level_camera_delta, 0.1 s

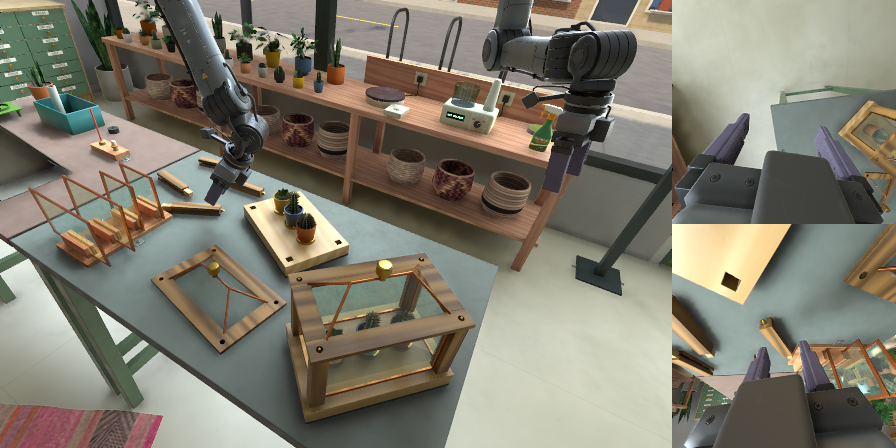R -267 520 763, -50 86 9, -19 0 -98, 43. L 456 310 589, 11 99 -12, -74 0 -67, 94. Base. Camera 607, 5 61 79, 100 -8 0

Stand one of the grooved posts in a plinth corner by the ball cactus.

R485516519501487507500 L500500500 B500500500
